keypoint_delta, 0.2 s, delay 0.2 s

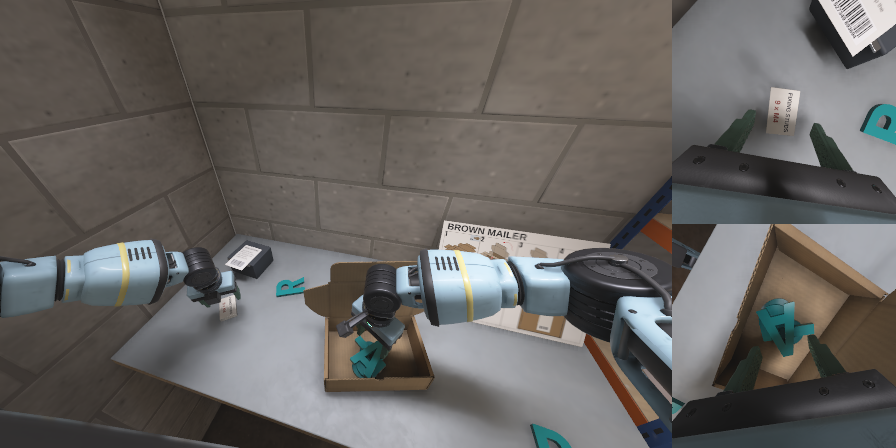R 90 560 283, 0 100 2, -67 -1 74, 64. L -351 594 430, -9 96 26, 95 1 32, 77. Base. Camera 660, 0 58 81, 100 0 0

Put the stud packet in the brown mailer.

R500500500 L497545506500501500500501500
